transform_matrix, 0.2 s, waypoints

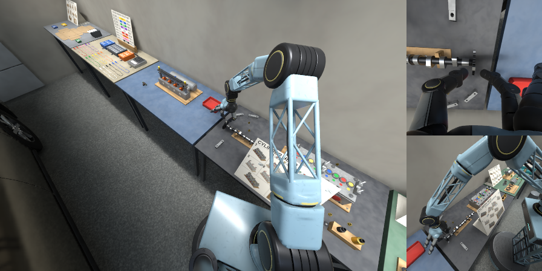R 750 319 124, 0 0 -100, 36 93 0, 25, tips 0 -25 176, 30 124 157, 0 23 178, -30 124 157. Base. Camera 8 229 937, 54 20 -82, 35 -94 0
matrix: -0.934 0.358 0.001 0.750 0.358 0.934 0.004 0.319 0.000 0.004 -1.000 0.124; gripper: 0.025; thumb: 0.000 -0.025 0.176; index: 0.030 0.124 0.157; middle: 0.000 0.023 0.178; ring: -0.030 0.124 0.157
base: 0.000 0.000 0.000

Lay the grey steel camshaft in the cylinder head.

matrix: -0.931 0.366 0.001 0.748 0.366 0.931 0.003 0.316 0.000 0.004 -1.000 0.130; gripper: 0.029; thumb: 0.000 -0.028 0.176; index: 0.030 0.124 0.158; middle: 0.000 0.026 0.178
